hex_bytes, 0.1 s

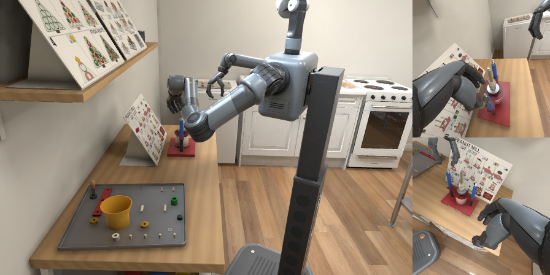R 78 466 1708, 21 94 -27, -98 21 -4, 40, tips 17 18 124, 26 75 125, 6 75 124, -15 75 121. L -115 485 1457, 30 93 21, 56 1 -83, 34, tips 17 -21 124, 26 -73 125, 6 -72 124, -15 -72 121. Base. Camera 739, 1 40 92, 100 -3 0

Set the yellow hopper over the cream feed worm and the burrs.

8008008008008008009598008008008008008008008008008008008008077FB7FA800800800A2A800800800800800800800800800800800800800800800
